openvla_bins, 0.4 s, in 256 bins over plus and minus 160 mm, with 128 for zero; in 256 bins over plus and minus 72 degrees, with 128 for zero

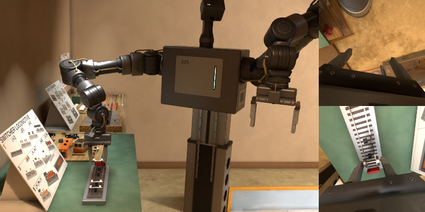R -267 233 1425, -4 98 21, -99 -1 -11, 51. L 350 61 1015, -4 98 21, 89 13 -44, 110. Base. Camera 605, 4 -98 -21

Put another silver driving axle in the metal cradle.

135 145 100 128 128 128 92 128 128 128 128 128 128 255 128 128 128
